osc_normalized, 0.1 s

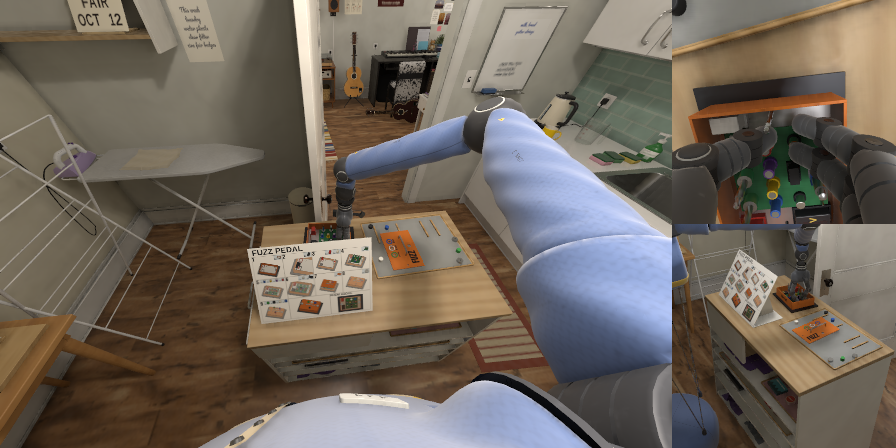R 808 -138 61, 0 0 -100, -96 28 0, 12, tips 0 -18 177, 15 17 178, -15 16 177. Base. Camera 138 -16 863, 68 -9 -73, -13 -99 0

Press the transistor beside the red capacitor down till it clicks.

[-0.007, -0.001, -0.014, 0.000, 0.000, 0.000, 0.84, 0.000, 0.000, 0.000, 0.000, 0.000, 0.000, 0.000, 0.000, 0.000, 0.000, 0.000, 0.000]
